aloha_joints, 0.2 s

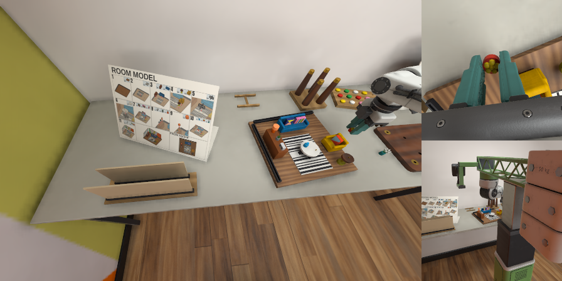R joints 65 82 -103 68 83 -75 -79, 841 -412 86, 0 -7 -100, -99 11 0, 21. Torso joints 413. Base. Head -3 57. Camera 512 191 561, 54 -3 -84, -5 -100 0
[1.138, 1.430, -1.801, 1.187, 1.452, -1.314, -1.375, 0.22, 0.413, 0.000, 0.000, 0.000, -0.052, 1.001]

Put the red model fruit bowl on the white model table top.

[1.193, 1.460, -1.792, 1.327, 1.444, -1.344, -1.297, 0.12, 0.413, 0.000, 0.000, 0.000, -0.053, 1.001]
